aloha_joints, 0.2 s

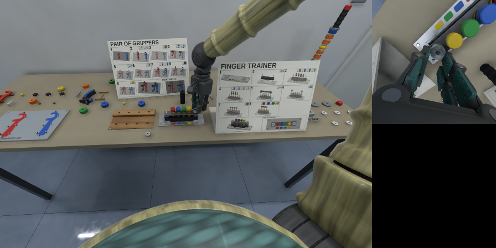R joints 154 26 16 121 -44 -47 110, 618 -241 78, 1 0 -100, 96 30 1, 24. Torso joints 422. Base. Head -17 46. Camera 127 -25 512, 66 -20 -72, -29 -96 0
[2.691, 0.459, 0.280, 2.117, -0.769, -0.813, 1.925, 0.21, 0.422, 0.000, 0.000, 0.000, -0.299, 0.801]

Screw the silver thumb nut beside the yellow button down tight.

[2.735, 0.347, 0.188, 2.138, -0.615, -0.729, 2.300, 0.19, 0.422, 0.000, 0.000, 0.000, -0.298, 0.801]
